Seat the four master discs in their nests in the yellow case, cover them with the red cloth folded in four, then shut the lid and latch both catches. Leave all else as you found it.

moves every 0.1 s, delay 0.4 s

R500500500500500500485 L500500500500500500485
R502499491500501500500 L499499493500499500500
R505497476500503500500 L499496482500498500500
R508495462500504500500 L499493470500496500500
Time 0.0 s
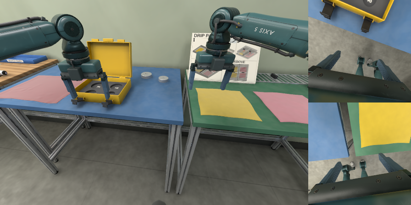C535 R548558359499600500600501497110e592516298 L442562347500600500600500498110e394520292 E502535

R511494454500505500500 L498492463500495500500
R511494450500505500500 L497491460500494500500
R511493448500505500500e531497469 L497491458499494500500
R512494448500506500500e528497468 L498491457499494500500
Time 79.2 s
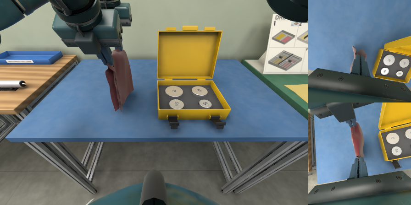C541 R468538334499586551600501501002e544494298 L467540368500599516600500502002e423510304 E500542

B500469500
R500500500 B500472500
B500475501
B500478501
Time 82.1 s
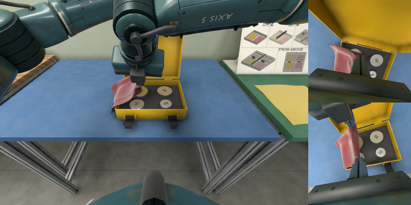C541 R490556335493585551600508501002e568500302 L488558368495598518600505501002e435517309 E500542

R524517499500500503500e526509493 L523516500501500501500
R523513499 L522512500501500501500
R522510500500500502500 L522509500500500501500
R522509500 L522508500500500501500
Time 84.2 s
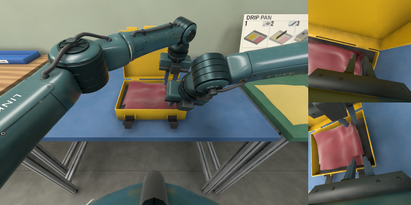C541 R517575335485584551599517501022e599513296 L515576368489598517599511501022e466527308 E500542

R503447512501501495540 L448493498501500498500
R501448516502501496540 L446495497501500499500
R495455523502500496540 L447496497501500499500e446497495
R489461532502500497534 L448496497501500499500e449498491
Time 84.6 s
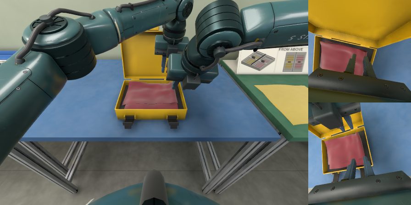C541 R519555336492585552600508501022e597503293 L509561368494598518600506501022e457519309 E500542

R483470540 L448497493500500498500e449500487
R479478545501500499500 L449498487500500498500
R476485547502500499500 L454500478502501498500
R474490548 L459502470503502498500
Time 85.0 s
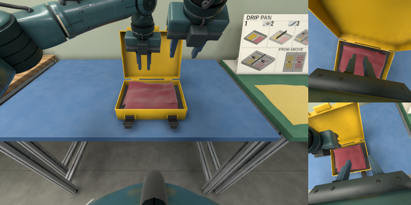C541 R518533343498584554600502501055e591495290 L486558367497598521600503501022e431517308 E500542

R474493547 L467505463503503497500
R476494547502501500500 L475508459504503496478
R480495541 L481509455504503496500e460509466
R484496532 L486510452504503496500e466507465
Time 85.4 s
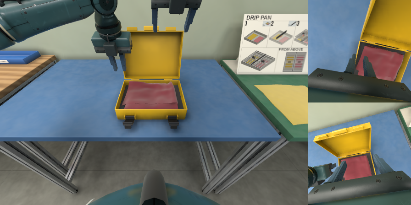C541 R509522361499583555600500501080e575493296 L464557360500597523600500500022e408518301 E500542

R490498520 L488510451504503496500
R496500508 L488510452503503497500
L490509458502503497500
L492507468502503498500
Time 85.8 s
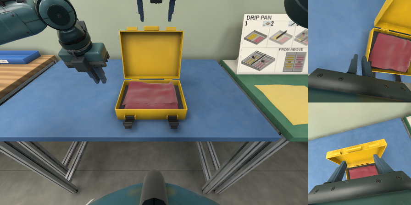C541 R498518380499583556600500501080e552498301 L452560342506595530600495495009e388523286 E500542

L495505481
L499502492500500499500
hold
hold
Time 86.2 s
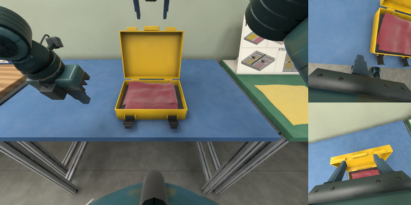C541 R496518386499582557600500501080e543500302 L447564322512593536599491491000e375528270 E500542

R499501501
R499507505
R499514509
R499517512
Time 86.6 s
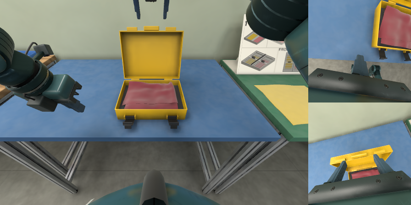C541 R496518386499582557600500500080e543500302 L446565317514592537599489489000e372529265 E500542

R499516512
R499515511
R499514509500499499500
R499508506
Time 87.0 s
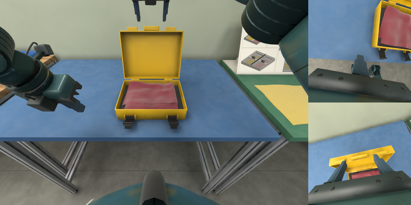C541 R495521388499582557600500501080e542502303 L446565317514592536599489489000e372529265 E500542

hold
hold
R500500500500500500497
R500500500500500500496
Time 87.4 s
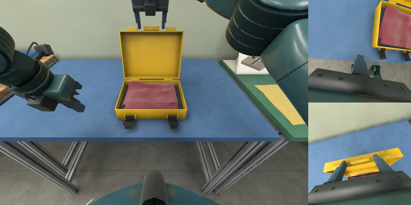C541 R495527392499582557600500501080e538507304 L446565317514592536599489489000e372529265 E500542

hold
R500500500500500500497
hold
R500500500500500500497
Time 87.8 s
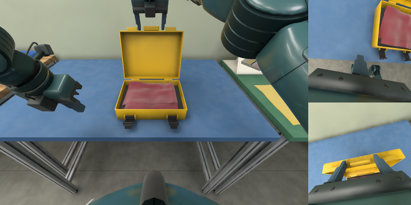C541 R495528393499582557600500501079e537507304 L446565317514592536599489489000e372529265 E500542

hold
R500500500500500500497
hold
R500500500500500500497
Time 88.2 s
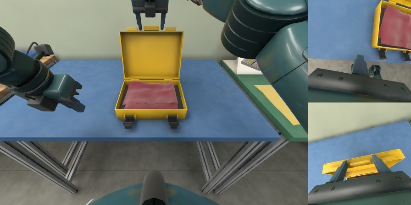C541 R495528393499582557600500501073e537507304 L446565317514592536599489489000e372529265 E500542

hold
R500500500500500500497
hold
R499500499500500500497
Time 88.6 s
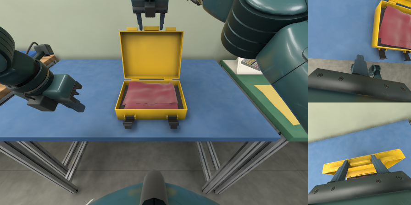C541 R495528393499582557600500501067e537507304 L446565317514592536599489489000e372529265 E500542

hold
hold
L499500500
hold
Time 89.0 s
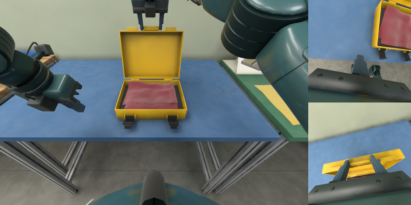C541 R495528393500582557600500501061e537507304 L446565317514592536599489489000e372529265 E500542

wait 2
R498497484498500501500
R497494466495500501500
R497496453493499501500
R497500448493499500500
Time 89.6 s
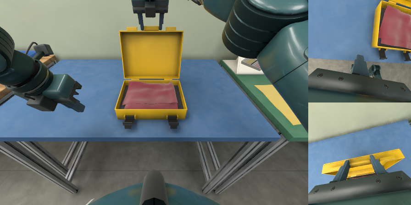C541 R495528393500582558600500501060e537507304 L446565317514592536599489489000e372529265 E500542

R497506446493499500500
R497511445493499500500e528488492
R496517447493499501500e524491493
R496522449493499501500
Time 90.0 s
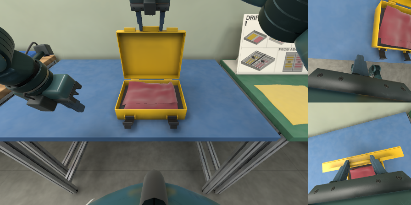C541 R495526378499586552600501500060e549501303 L446565317514592536599489489000e372530265 E500542

R496527451494499500500
R496530454495499500500
R496534458495499501500
R496538462496499501500
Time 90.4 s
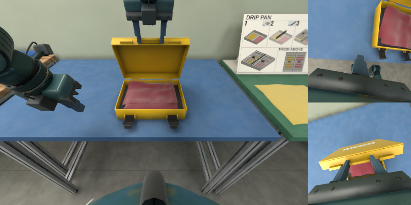C541 R496532356499590544600501500060e562496300 L446565317514592536599489489000e372530265 E500542

R495541467497499501500
R495541474497499501500e501508505
R496536480
R496531486498499501500
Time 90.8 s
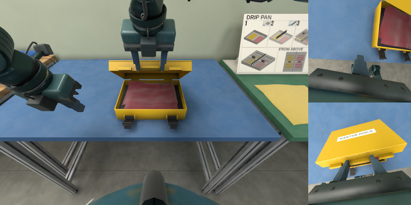C541 R496546337500593538600500500060e569497300 L446565317514592536599489489000e372529265 E500542

R499527492498500500497
R500520495
R500511498 L500500500
R500504499500500501496
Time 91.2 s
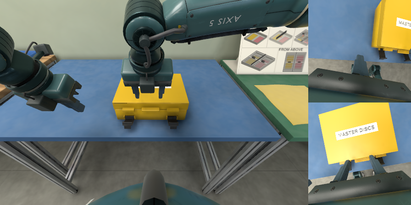C541 R495563327500593535600500501058e571500302 L446565317514592536599489489000e372529265 E500542

R500500500
hold
R500500500500500500497
R500501500500500500524
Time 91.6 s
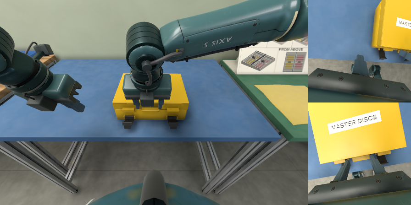C541 R495570325500594534600500501058e570504304 L446565317514592536599489489000e372529265 E500542

hold
R500500500
hold
hold
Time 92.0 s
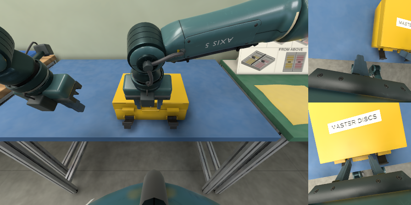C541 R495570325499594534600501501051e570504304 L446565317514592536599489489000e372529265 E500542

hold
hold
R502495491
R504490479
